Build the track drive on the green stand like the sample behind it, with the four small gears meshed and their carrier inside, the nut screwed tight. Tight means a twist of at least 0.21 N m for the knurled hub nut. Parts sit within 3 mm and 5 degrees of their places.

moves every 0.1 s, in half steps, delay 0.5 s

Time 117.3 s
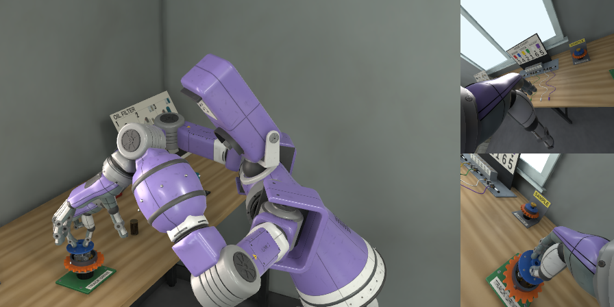C522 R398709598497600495401497511015t515531624i524559625m506562625r490543555e455649666 L437643495500600500600500508096t515512623i521394624m504394625r487393622e503645459

R501512503503512499500e495502490
R501512503503512499500
R501512503500510500500
R501512503500510500500
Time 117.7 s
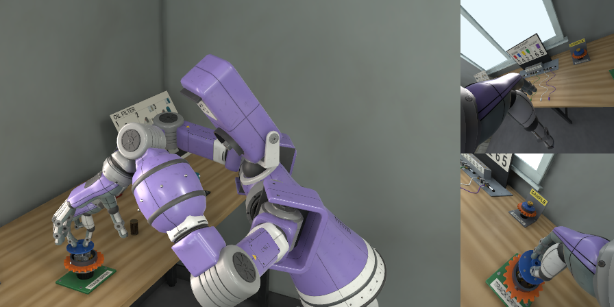C522 R398709598497600495402497518015t514531624i524559625m506563625r490543555e455648665 L437643495500600500600500508096t515512623i521394624m504394625r487393622e503645459

R501512503501510498500t501515496m500490496
R501512503501510498500
R502512501501510498500
R502512501501510498500
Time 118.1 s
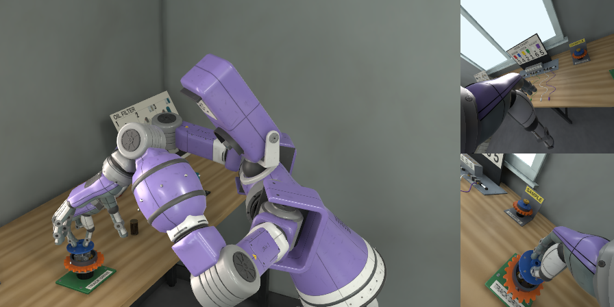C522 R398709598496600496403497525015t513531624i524559625m506563625r490543555e454648663 L437643494500600500600500508096t515512623i521394624m504394625r487393622e503645459

R502512501501512498500
R502512501500512500500t503515496
R502512501500510500500
R502512501501508498500
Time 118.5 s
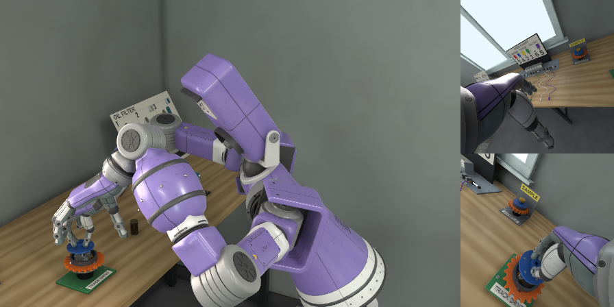C522 R398709598496600496405497531015t512530624i524559625m506563625r490543555e453648662 L437643494500600500600500508096t515512623i521394624m504394625r487393622e503645459

R502514501501506498500t505515496
R504516501
R504520501501498498500
R504524501501494498500
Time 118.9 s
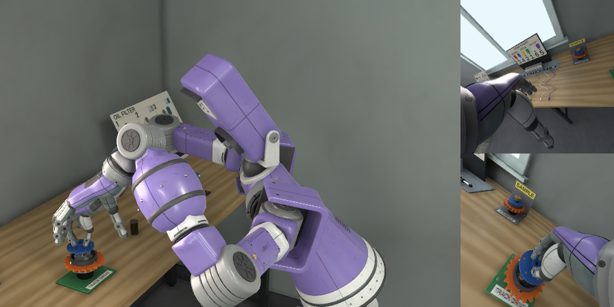C522 R398709598496600496408497538015t511530624i524558625m506563625r490543555e452648660 L437643495500600500600500508096t515512623i521394624m504394625r487393622e503645459

R504526501501492498500t504516496i499495498m500492498
R506530500501492496500
R506534500501494496500
R506538502501494496500
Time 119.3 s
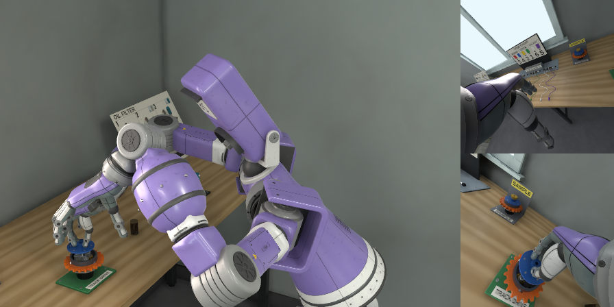C522 R398709598495600496409497542015t512530624i524558625m506563625r490543555e452648659 L437643495500600500600500508096t515512623i521394624m504394625r487393622e503645459

R506540502501494496500
R506544502502494494500
R506548502502494494500
R508550501502492494500
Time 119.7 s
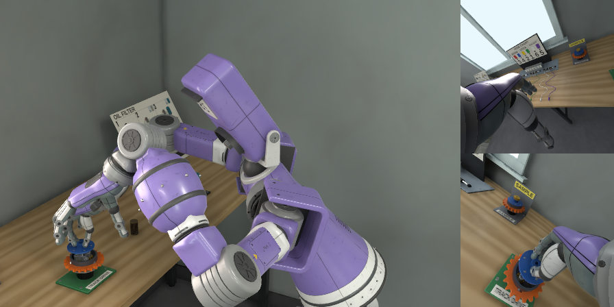C522 R398709599495600496407497538015t514531624i524559625m506563624r490543555e452649660 L437643495500600500600500508096t515512623i521394624m504394625r487393622e503645459

R508554501502492494500e499514502
R508558501502492494500
R510560502502492494500
R510562502
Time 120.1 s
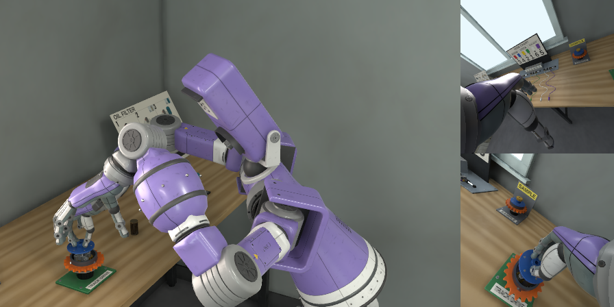C522 R399709599496600496406497534015t515532624i524560625m506563624r490543555e453649661 L437643495500600500600500508096t515512623i521394624m504394625r487393622e503645459

hold
R494504500500500500500
hold
hold
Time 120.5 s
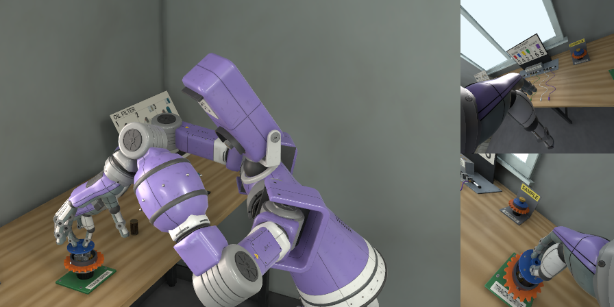C522 R399709599496600496405497530014t515532623i524560625m506563624r490543555e453648662 L438643495499600500600501508096t515512623i521394624m504394625r487393622e503645459

hold
hold
R502498501
R502490501
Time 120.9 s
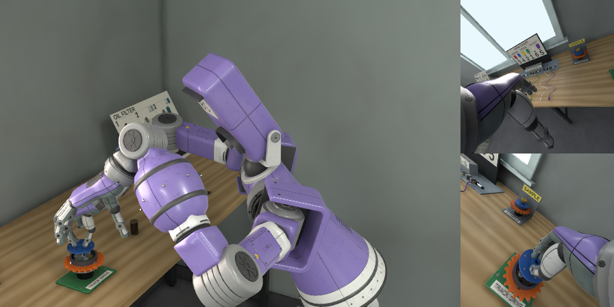C522 R399709599496600496404498528015t516533623i524561625m506564625r490543555e453648663 L437643495500600500600500508096t515512623i521394624m504394625r487393622e503645459

R500486500501500498500
R498486499503500499500t501510497i499496499m499493497
R499496497507500498500 L500502500
R501506498510500497500
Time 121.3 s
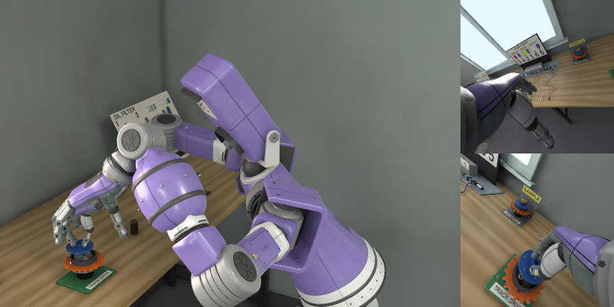C522 R398709598495600496404497528015t516532624i524560625m507563625r490543555e453648663 L437643495500600500600500508096t515512623i521394624m504394625r487393622e503645459

R500508500t500510497i499495498
hold
hold
hold
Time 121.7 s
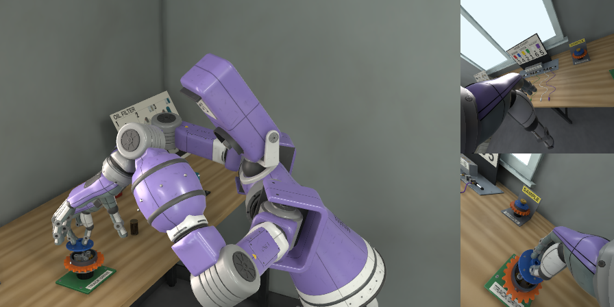C522 R398707599496600496404497528015t516532624i524560625m506563626r490543555e453647663 L437643495500600500600500508096t515512623i521394624m504394625r487393622e503645459

R506504500497498497500
R510508502494496493500
R507514503
R504518501
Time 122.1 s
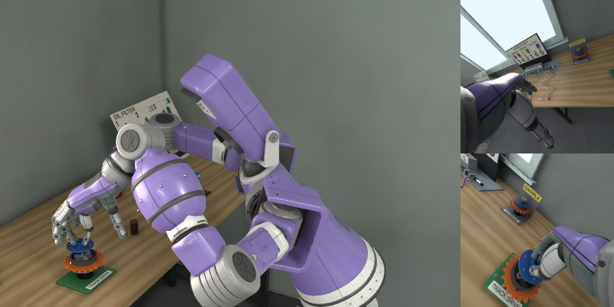C522 R398708599498600501404498527015t516531624i524560625m506563625r490543555e452647661 L437643495500600500600500508096t515512623i521394624m504394625r487393622e503645459

R502526501t500512497i499496499e498508499
R502536501t500513496i499495499e497512497
R502548501t501515495i499494498m500493498e497514497
R502556501t501516495
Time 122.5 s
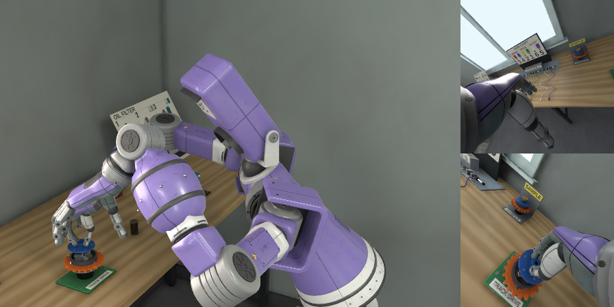C522 R399708599500600499404500526015t516531624i524560625m506563625r490543555e453648662 L437643495500600500600500508096t515512623i521394624m504394625r487393622e503645459

R504558501
hold
hold
R494504500500500500500 L491502501
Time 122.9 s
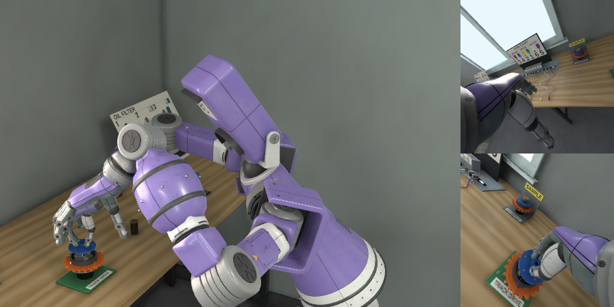C522 R399709599499600497403500526015t515530624i524559625m506562624r490543555e453648662 L437643495500600500600500508096t515512623i521394624m504394625r487393622e502645459

hold
hold
Ri498494498m500492497
Rm500491497
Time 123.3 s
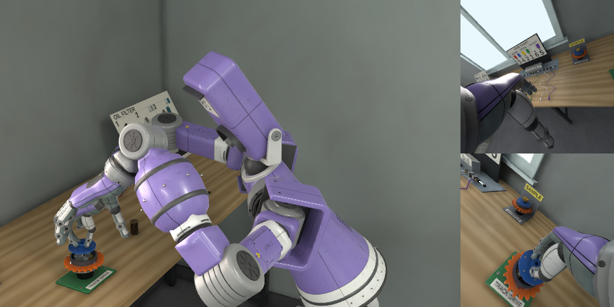C522 R399709598498600497403499526015t515529624i524558624m505561623r490543555e453648662 L438643495499600500600501508096t515512623i521394624m504394625r487393622e503644459

R500506500501498498500t501514496i498493498 L498502499
R500508500501494498500
R502508501500492500500
R502508501500490500500
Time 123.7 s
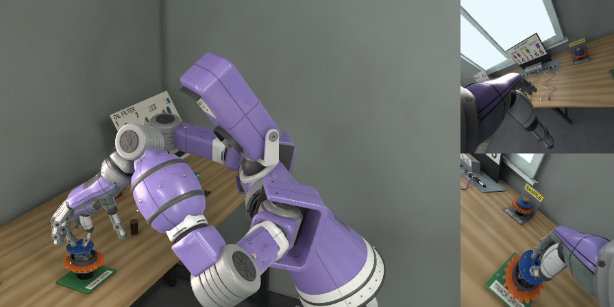C522 R398709598498600497403499526015t515531624i524559624m505562625r490543555e453648662 L436644495500600500600500508096t515512623i521394624m504394625r487393622e503644459

R502508501500490500500
R502510501501490498500
R502510501501490498500
R502510501501490498500
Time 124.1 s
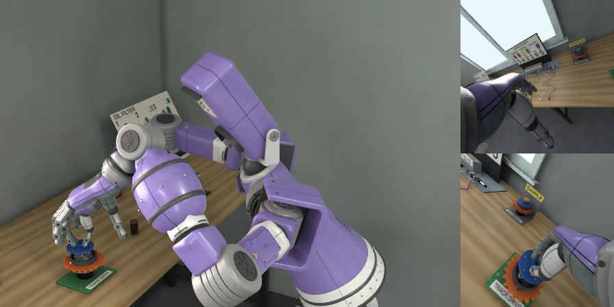C522 R398709598498600497403499524015t515531624i523559625m505562625r490543555e453648662 L437644495500600500600500508096t515512623i521394624m504394625r487393622e503644459

R502512501500490500500
R502512501500490500500
Rt498515496
R501512503501502498500
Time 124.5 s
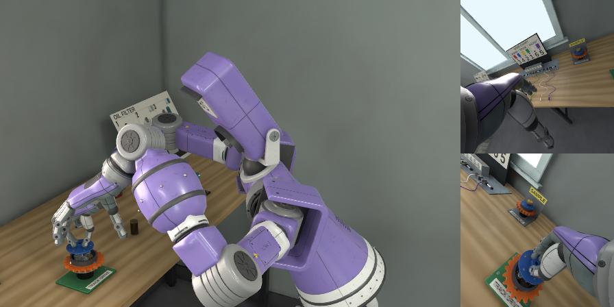C522 R398709598498600497402499518015t516531624i523559625m505562625r490543555e454648664 L437644495500600500600500508096t515512623i521394624m504394625r487393622e503644459

R501512503501508498500
R502512501501510498500
R502512501501510498500e495496490
R501512503501510498500
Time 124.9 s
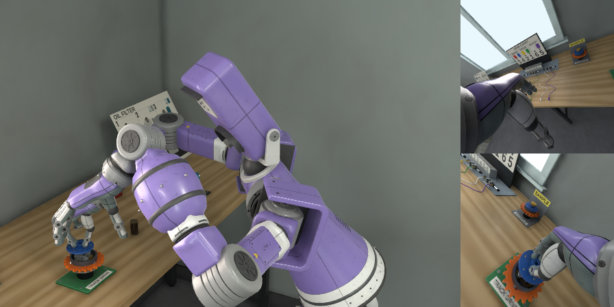C522 R398709598498600497401498511014t517531624i523559625m505562625r490543555e455649666 L437643495500600500600500508096t515512623i521394624m504394625r487393622e503644459

R501512503500510500500
R501512503500510500500
R501512503501510498500
R501512503501510498500
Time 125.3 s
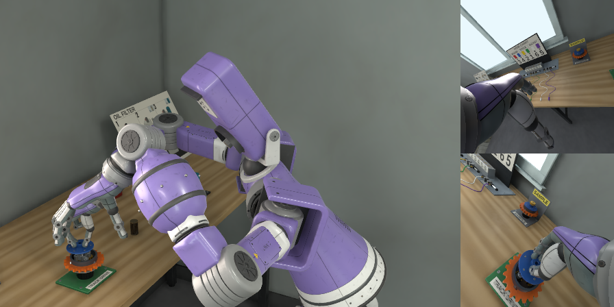C522 R398709598498600497401499514014t516531624i523559625m505562625r490543555e455649665 L437644494500600500600500508096t515512623i521394624m504394625r487393622e503644459

R502512501501510498500
R502512501501512498500
R502512501501512498500
R502512501500510500500
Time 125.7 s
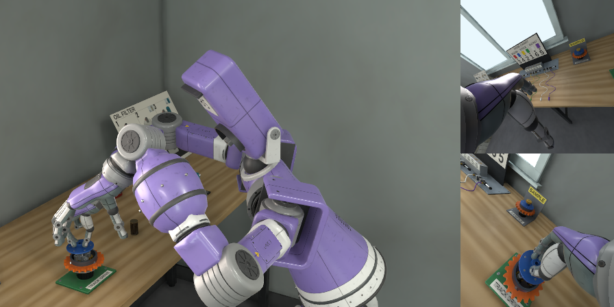C522 R398709598498600496402499521015t515531624i523559625m505562625r490543555e454648663 L437644494500600500600500508096t515512623i521394624m504394625r487393622e504644458

R502512501500510500500
R502512501501510498500
R502512501503510499500
R502512501501510498500
